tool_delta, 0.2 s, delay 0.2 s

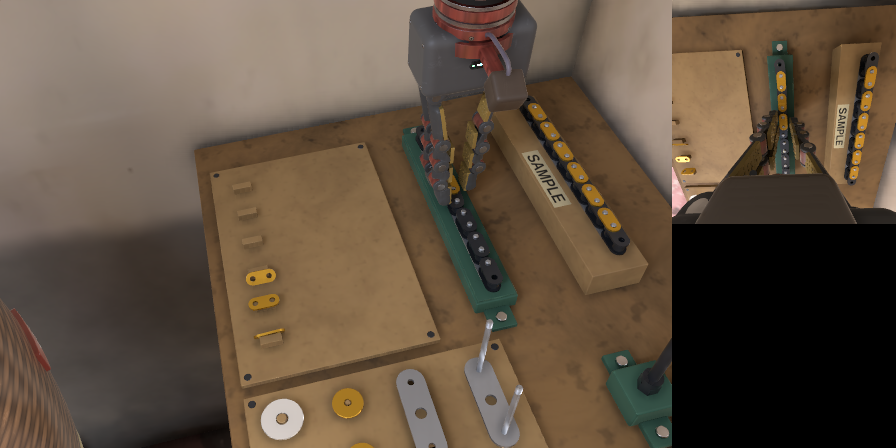R 91 471 458, -1 100 0, 97 0 22, 18. Base. Camera 1281, -4 76 65, 100 6 0

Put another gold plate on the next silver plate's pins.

R500499493500500500491
